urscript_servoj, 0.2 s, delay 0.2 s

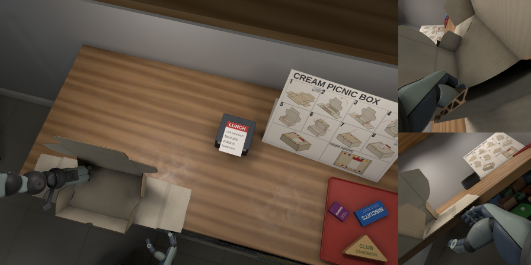R joints 34 53 70 106 -71 10 -47, 434 -161 839, 56 83 -6, 83 -56 0, 51, tips 12 7 104, 18 71 105, 3 71 105, -10 71 102. L joints 122 16 12 104 -13 9 -79, 543 136 875, 29 14 -95, -47 88 -1, 0, tips 12 -31 104, 17 -40 103, 3 -41 103, -10 -41 101. Torso joints 735. Base. Camera 406 -318 1952, 35 11 -93, 30 -95 0
servoj([0.5871, 0.9296, 1.2257, 1.8472, -1.2441, 0.1765, -0.8219]) # right
rq_move(94) # right
set_thumb([0.012, 0.007, 0.104]) # right
set_index([0.018, 0.071, 0.105]) # right
set_middle([0.003, 0.071, 0.105]) # right
set_ring([-0.010, 0.071, 0.102]) # right
servoj([2.1253, 0.2717, 0.2032, 1.8121, -0.2282, 0.1606, -1.3750]) # left
rq_move(255) # left
set_thumb([0.012, -0.031, 0.104]) # left
set_index([0.017, -0.040, 0.103]) # left
set_middle([0.003, -0.041, 0.103]) # left
set_ring([-0.010, -0.041, 0.101]) # left
set_torso([0.735])
set_base([0.000, 0.000, 0.0000])

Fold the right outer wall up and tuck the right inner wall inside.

servoj([0.5983, 0.9303, 1.2258, 1.8502, -1.2345, 0.1863, -0.8208]) # right
rq_move(93) # right
set_thumb([0.013, 0.007, 0.104]) # right
set_middle([0.003, 0.072, 0.105]) # right
set_ring([-0.010, 0.072, 0.102]) # right
servoj([2.0809, 0.2690, 0.2009, 1.7822, -0.2313, 0.1554, -1.3816]) # left
set_thumb([0.019, -0.071, 0.078]) # left
set_index([0.016, -0.019, 0.091]) # left
set_middle([0.004, -0.033, 0.098]) # left
set_ring([-0.009, -0.036, 0.099]) # left
set_torso([0.734])
set_base([0.000, 0.000, 0.0002])
